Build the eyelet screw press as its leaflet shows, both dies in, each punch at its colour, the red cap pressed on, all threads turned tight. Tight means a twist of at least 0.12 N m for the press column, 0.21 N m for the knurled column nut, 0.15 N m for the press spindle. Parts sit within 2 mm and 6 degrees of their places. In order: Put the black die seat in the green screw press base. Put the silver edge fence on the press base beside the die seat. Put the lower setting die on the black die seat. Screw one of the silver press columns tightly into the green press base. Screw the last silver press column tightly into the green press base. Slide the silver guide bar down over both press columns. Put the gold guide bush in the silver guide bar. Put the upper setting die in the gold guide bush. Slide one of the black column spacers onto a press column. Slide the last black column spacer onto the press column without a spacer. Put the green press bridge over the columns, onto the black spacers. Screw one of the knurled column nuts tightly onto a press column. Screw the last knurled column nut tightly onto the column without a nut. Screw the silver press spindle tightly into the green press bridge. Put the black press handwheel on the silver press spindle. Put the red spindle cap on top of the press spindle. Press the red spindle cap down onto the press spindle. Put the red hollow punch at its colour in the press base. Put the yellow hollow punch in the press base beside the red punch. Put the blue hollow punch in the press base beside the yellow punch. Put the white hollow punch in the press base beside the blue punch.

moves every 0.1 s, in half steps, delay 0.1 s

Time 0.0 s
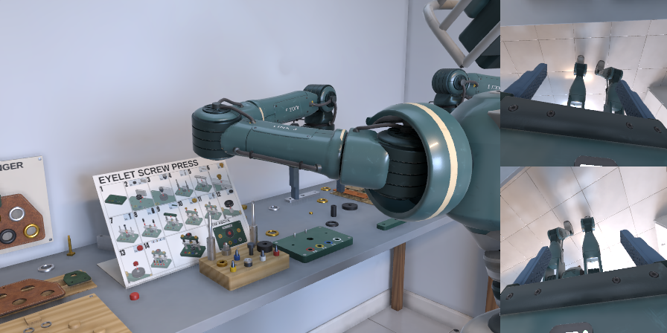C513 R619572519499600500592501539110e691530537 L539578504499600500593501538110e487533450

hold
B501499501
B504496504
B508492508
B512488511
B515485515
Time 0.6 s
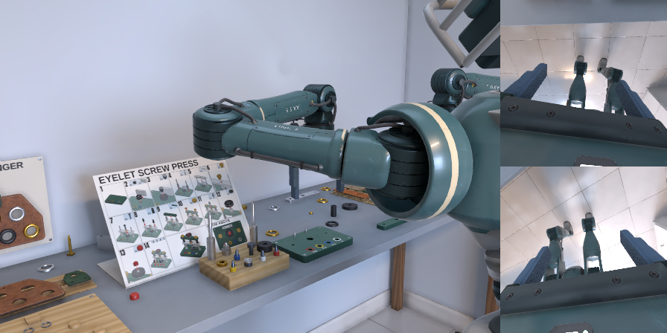C513 R619572522499600500592501540110e690530543 L539578505499600500592500540110e488533452

B519482519
B523478522
B526475525
B529472528
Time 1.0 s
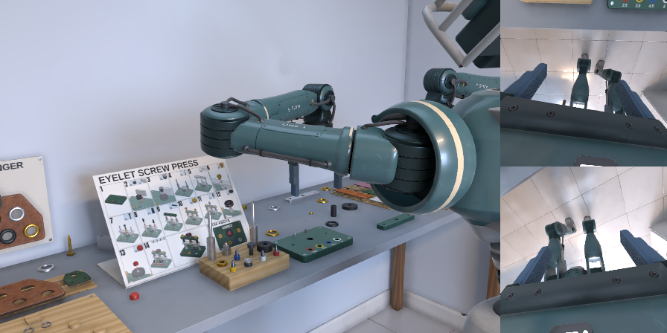C513 R617572533499600500589501546110e687530560 L539578512499600500589500545110e492533456

B531471530
B533469532
B535467535
B537465537
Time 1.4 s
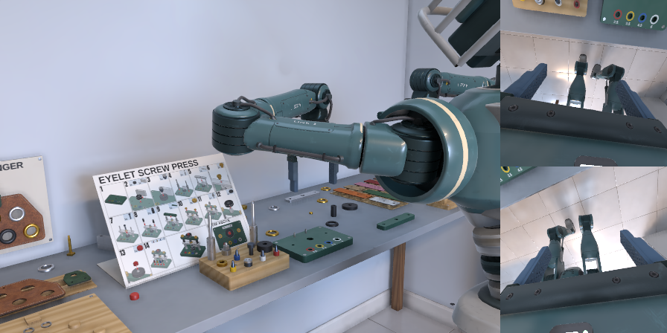C513 R614572551499600500584501554110e681530585 L539578523499600500585500553110e497533462

B538464537
B539463537
B540463538
B539464538
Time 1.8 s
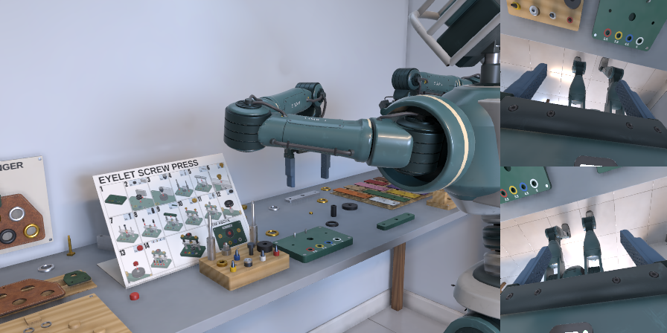C513 R608572575499600500577501564110e671530614 L536578537499600500577501564110e502533471

B538464537
B537465536
B536466535
B534468533
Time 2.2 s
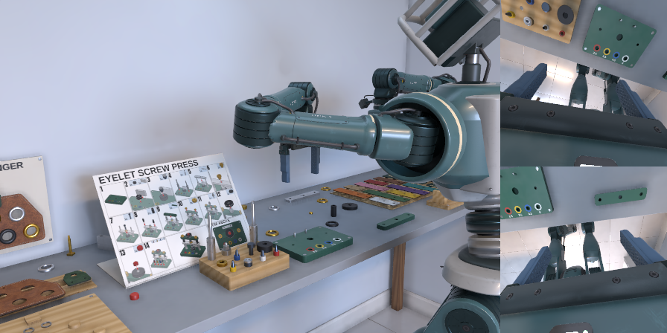C513 R600572592499600500570501572110e658530640 L533578547499600500570501571110e506533479

B532470531
B529472529
B527474526
B524477523
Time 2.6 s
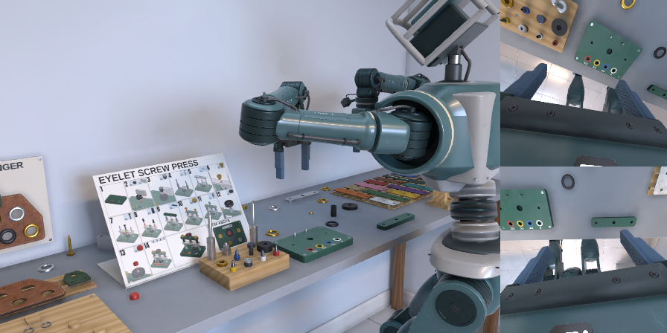C513 R591572610499600500562501578110e645530660 L528578558499600500563501578110e508533486

B520480520
B516484517
B513487513
B510491509
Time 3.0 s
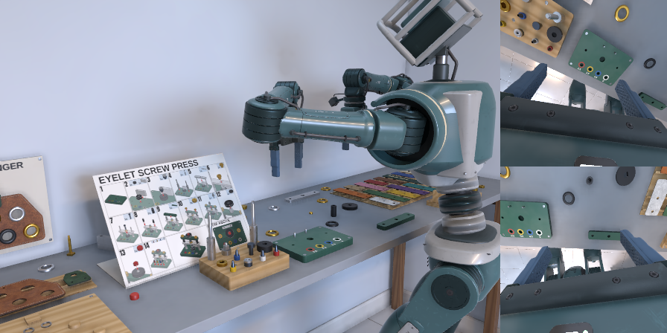C513 R585572618499600500558501582110e637530672 L526578563500600500558501581110e510533490

B506495505
hold
hold
hold
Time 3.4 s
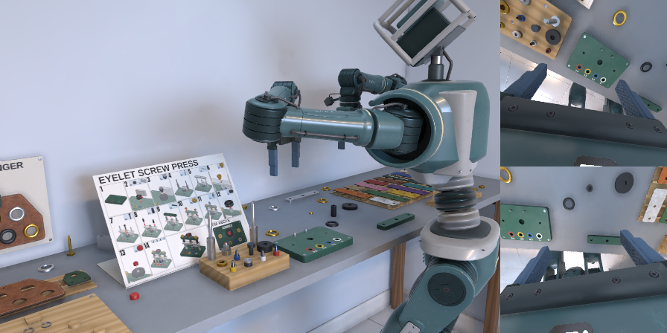C513 R584572620499600500557501582110e635530674 L525578564500600500558501582110e510533491

hold
R508510518 L493518492501498502460
R518518538 L485536483503496505460
R529526557 L477554476508492509460
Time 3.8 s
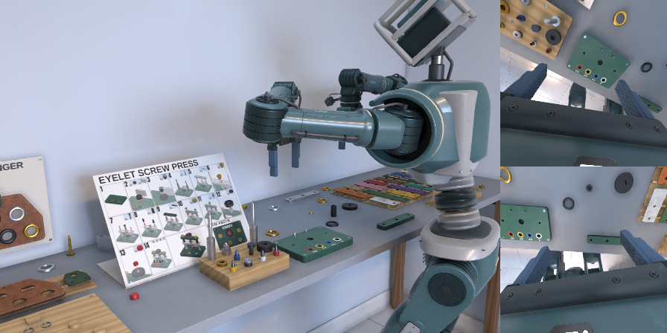C513 R586574623499600500557501582110e640532675 L524582562498600501557501582097e510535488

R535534572 L472564472510490513460
R539538579 L468574465509488516467
R542540584501500497500 L464580463510486517500
R542542587 L463582464511486519500
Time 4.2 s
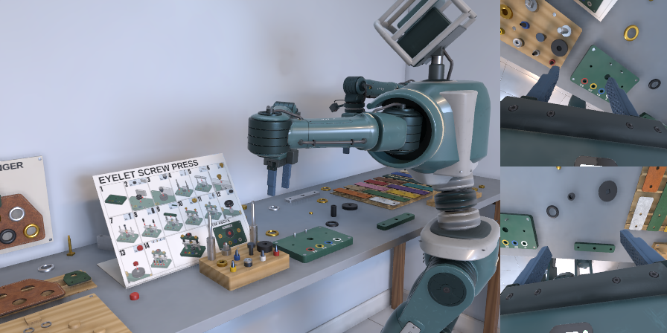C513 R594582640499600499557501582110e659539676 L516598555486599507549501587061e513542477

R541540585 L464578466510486517500
R538536577 L471572471509488516500
R535532568 L476566475507490512500
R528528556 L483556482505492509500
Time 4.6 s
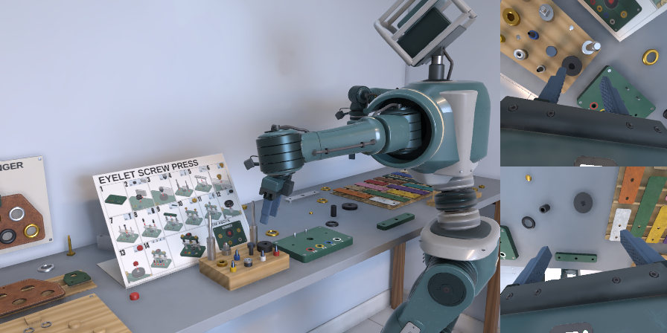C513 R602590657499600499557501582110e675542672 L510615548474596512540500591055e517549468

R521522543502500499500 L489544490504494507500e503508498
R512512525 L495524496
hold
L500500500
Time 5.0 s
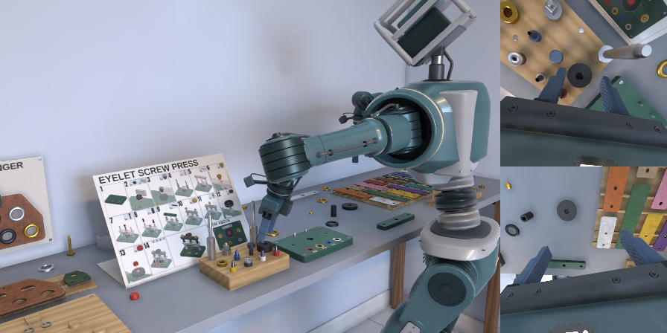C513 R605593663500600500557500582110e679543671 L508621547470595513538500592055e518550467

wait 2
L500500500
L499506498498500501500
L494518494
L494526494
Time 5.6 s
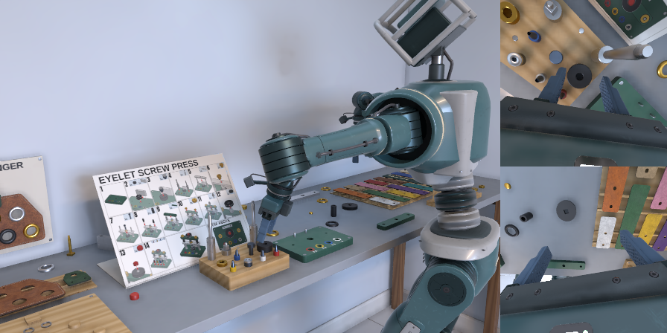C513 R605593663500600500557500582110e679543671 L508623546470595512538500593055e518550467

L498526497
L502522499
L502518499
L500512500
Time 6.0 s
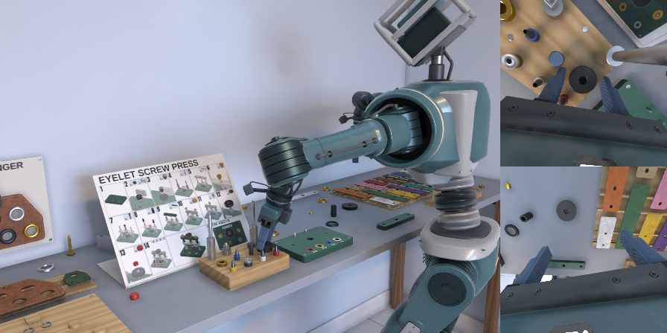C513 R605593663500600500557500582110e679543671 L507627546470595512538501592055e518552468

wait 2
L500500500
hold
L500500500500500500460
L500500500500500500460
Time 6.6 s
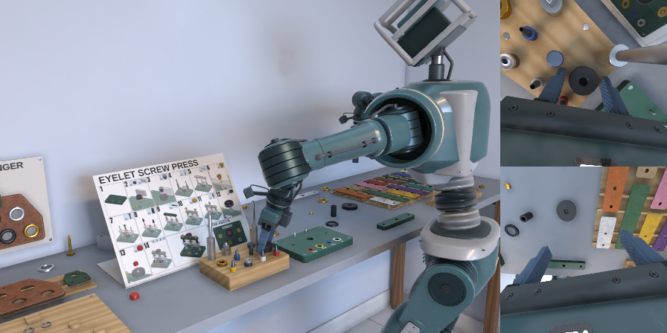C513 R605593663500600500557500582110e679543671 L507628546470595512538501592052e518552468

L500500500500500500460
L500500500500500500460
L500500500500500500490
L500500500500500500490
L500490500500500500490
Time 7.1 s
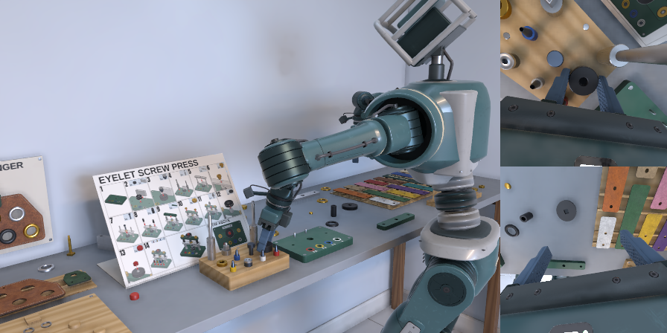C513 R605593663500600500557500582110e679543671 L507628546470595512538501592044e518552468

L500472500
L502452503
L510436508498496501500
L529444522500492500500
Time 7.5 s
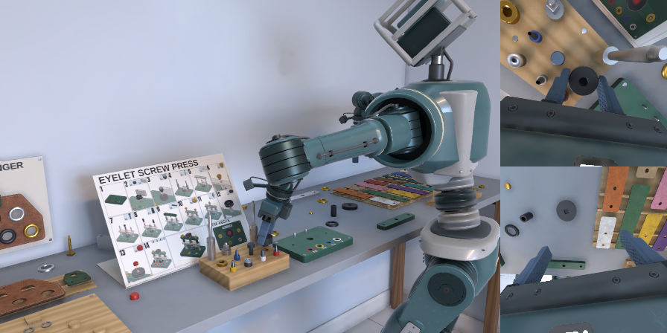C513 R605593663500600500557500582110e679543671 L508619547470595511537501593044e518550467

L555472542500490500500
L571496554500486500500
L576510558499484498500e467524603
L576518558499484498500e474526610
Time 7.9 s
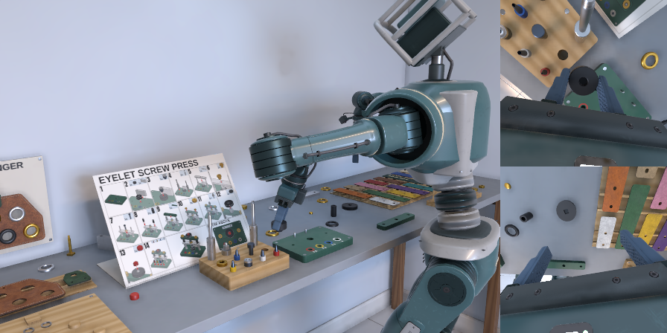C513 R605593663500600500557500582110e679543671 L522616558469595508527500596044e511552484

L573526554500484500500e484530611
L567528551500486500500e495536603
L560528546500488500500
L550524538502490499500
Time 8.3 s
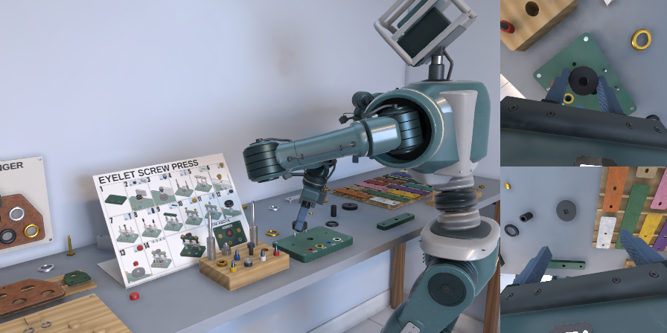C513 R605593663500600500557500582110e679543671 L539623570468595505516501599044e510560507

L540522530502492499500
L527514522
hold
hold
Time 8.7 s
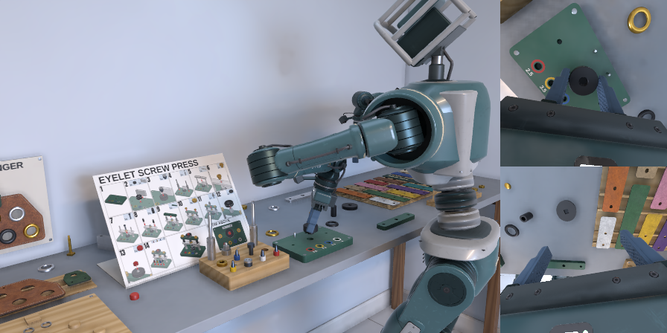C513 R605593663500600500557500582110e679543671 L543626574468595504513500599044e511564515

hold
hold
L500502500
L500506500
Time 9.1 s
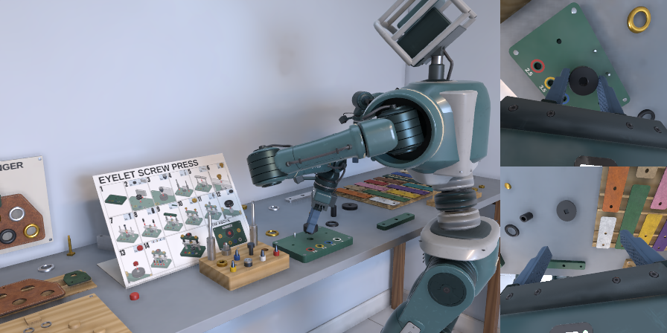C513 R605593663500600500557500582110e679543671 L543626574468595504513500599044e511564515

L499510498
L497510499
L497510499
L500510500
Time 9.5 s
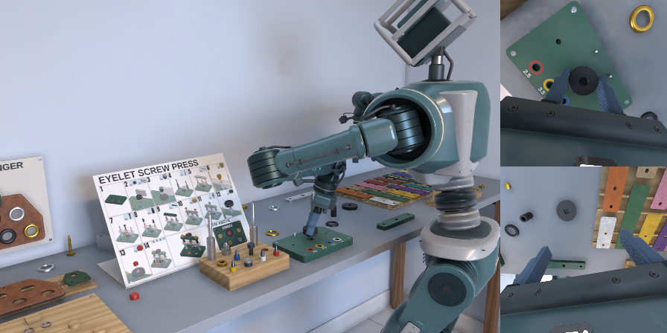C513 R605593663500600500557500582110e679543671 L543628574468595504513500599044e512565515

L502510499
L500510500
L500510500
L500510500
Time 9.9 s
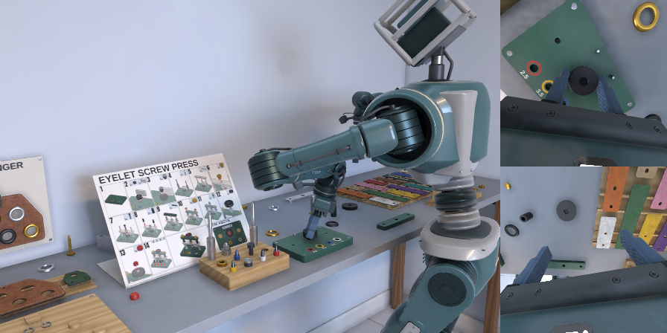C513 R605593663500600500557500582110e679543671 L543631574468595504513500599044e512567515

L500510500
L500508500
hold
hold
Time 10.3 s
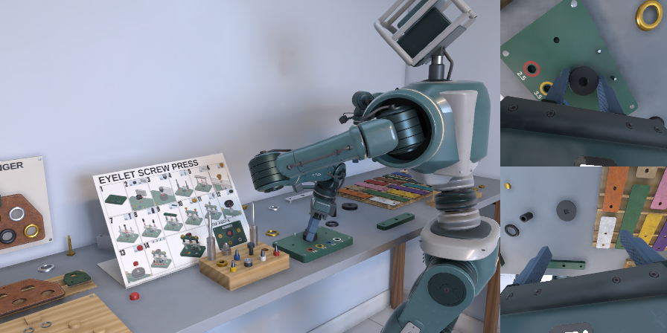C513 R605593663500600500557500582110e679543671 L543632574468595504513500599044e512567514

L500498500
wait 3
L500500500500500500510
hold
hold
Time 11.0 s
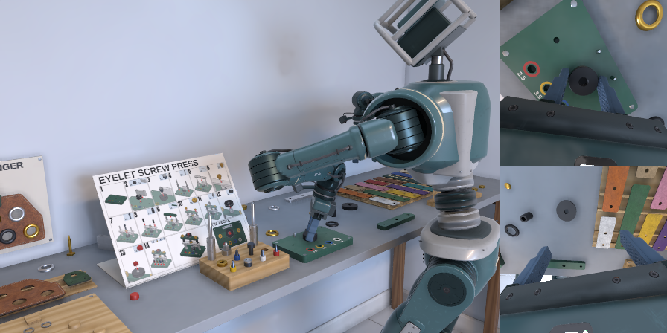C513 R605593663500600500557500582110e679543671 L543632574468595504513500599054e512567514

L500500500499500503500
L500492500
L500474500500500500500
L497450502499496498500
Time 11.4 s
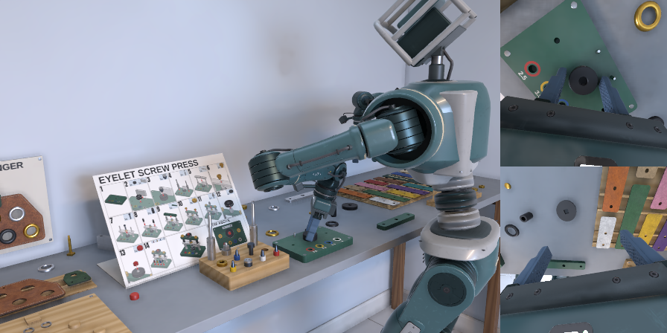C513 R605593663500600500557500582110e679543671 L543628574468595504513500599054e512566515

L489432509500488500500
L478428522500478500500
L464442537500470500500
L451456547498466501500
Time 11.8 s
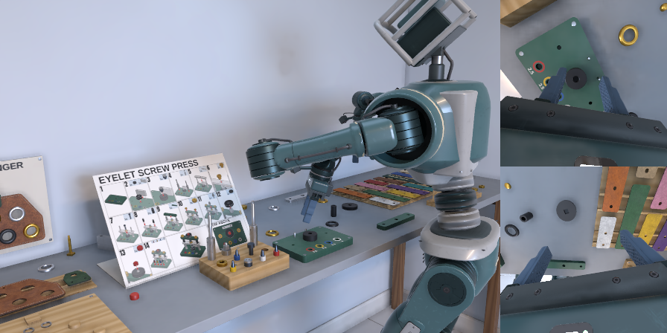C513 R605593663500600500557500582110e679543671 L538615578468595499498500600054e511559518

L449466551499466503500e500458539
L452468549501466502500e503456540
L453470546501464502500e506470538
L453472546500466500500e508468537
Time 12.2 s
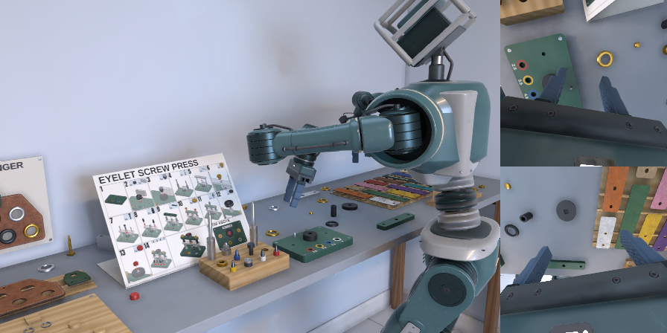C513 R605593663500600500557500582110e679543671 L527608589468594490472500596054e511552527

L453470546501466502500e511462542
L453470546501466502500e514474543
L456472547501466502500e516484544
L456470547498466501500e519470549
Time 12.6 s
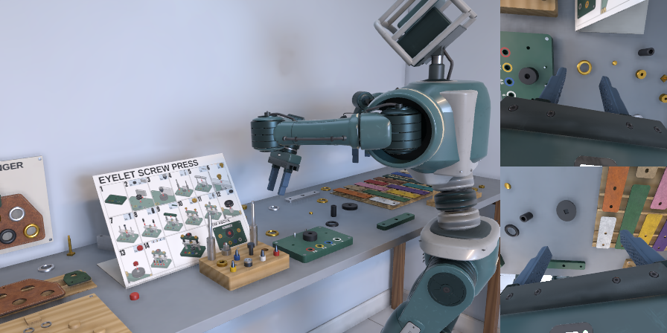C513 R605593663500600500557500582110e679543671 L516601600472594481445501583054e514546536

L454468548499466503500e525464550
L450468550501466502500
L452470549501470502500
L455472545501474502500
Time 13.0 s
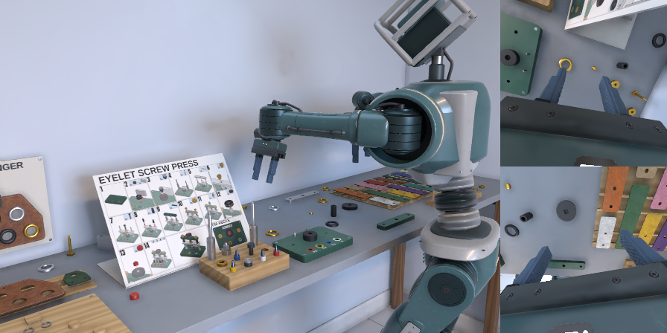C513 R605593663500600500557500582110e679543671 L507595609477594475428501569054e521540548

L462476538501480502500
L472482528501486502500
L486490515
hold
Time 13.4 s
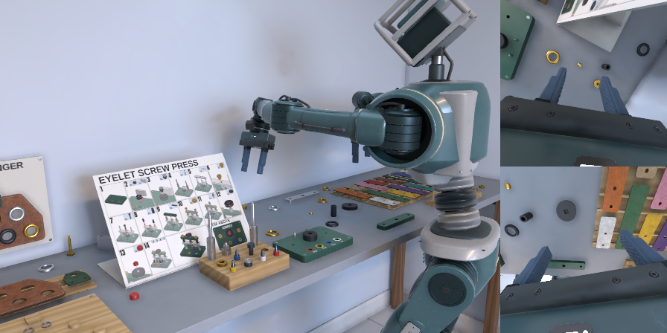C513 R605593663500600500557500582110e679543671 L502591615480594473421501561054e528539557

hold
L499480494507494496533
L499458487513486490500
L499436478523478484500
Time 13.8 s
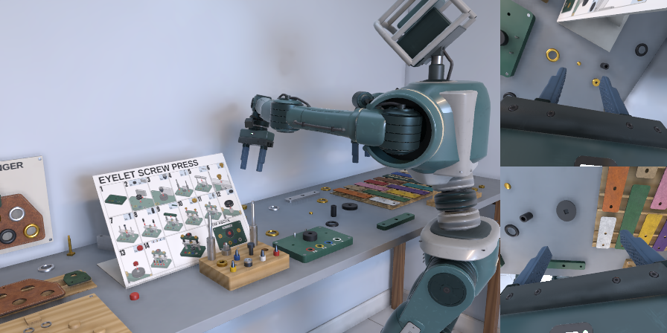C513 R605593663500600500557500582110e679543671 L502585614486596478417500555067e525537553

L497424471533472481500
L493412465541466478500
L491412461545462478500
L485426451549462481500
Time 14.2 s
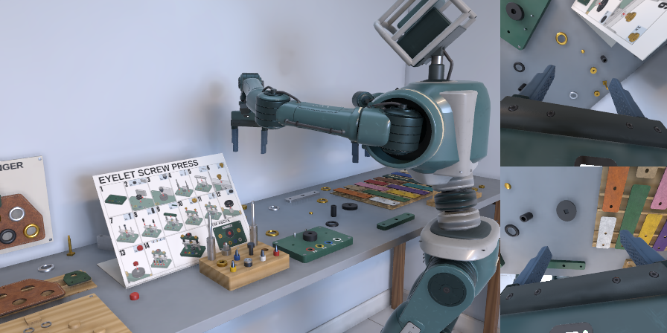C513 R605593663500600500557500582110e679543671 L500569607501600504406499535087e514532533

L480444438551460484500
L473468423551460489500
L469486416551462491500
L470498418544468495500
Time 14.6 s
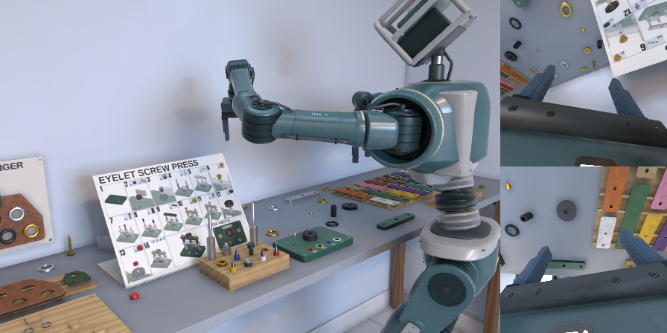C513 R605593663500600500557500582110e679543671 L494560591502590543400499505087e508539500

L474500427537474499500
L479504440528478500500
L484508454519484501500
L489506474510492501500
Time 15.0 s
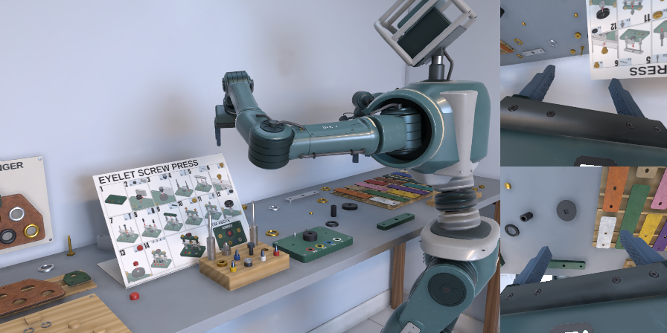C513 R605593663500600500557500582110e679543671 L489561578492579561401500488087e513545477

hold
hold
hold
hold
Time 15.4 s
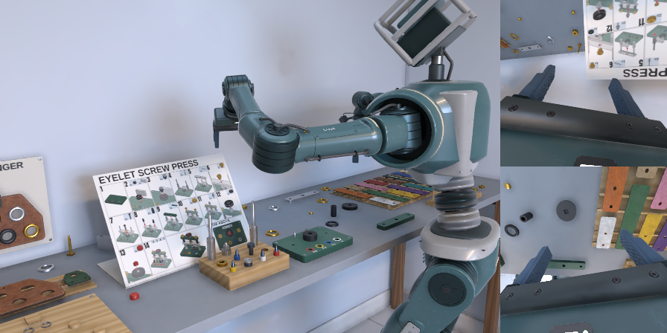C513 R605593663500600500557500582110e679543671 L489561577492578562401500487087e514545475

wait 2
B500502499
B500504498
B500506497
B500508496
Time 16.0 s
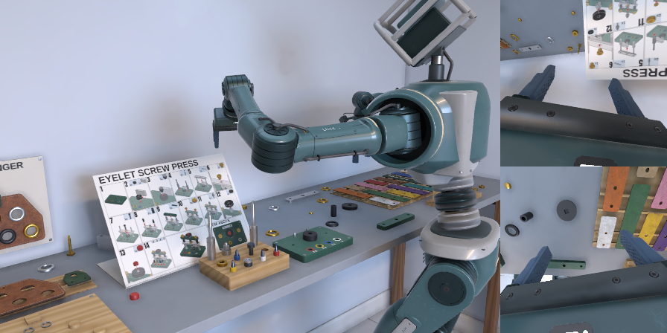C513 R605593662500600500558500582110e679543669 L488561576492578562401500487087e512545474

B500511494
B500513493
B500515493
B500516492
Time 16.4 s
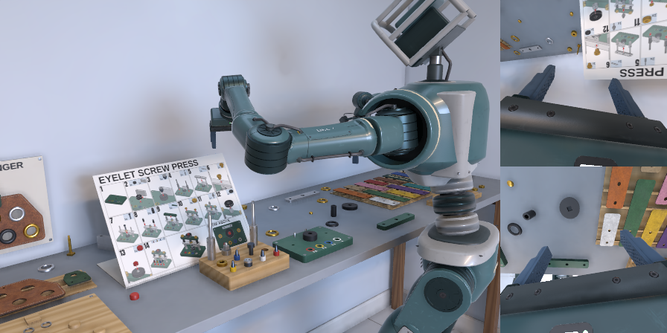C513 R604593659500600500559500581110e678543664 L486561575493578562401500489087e508545472

B500518490
B500520489
B500522489
B500524488
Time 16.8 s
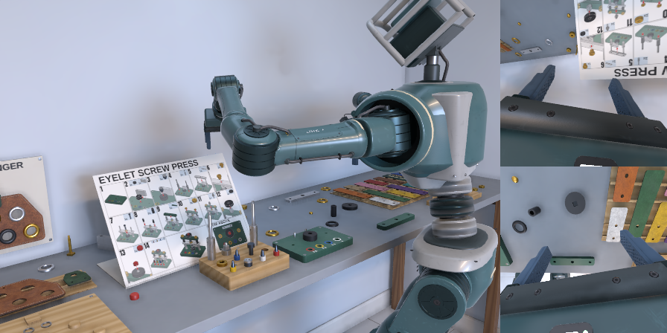C513 R603593653500600500561500579110e677543655 L482561572495578562400500492087e501545469

B500526487
B500527486
B501529485
B501530484
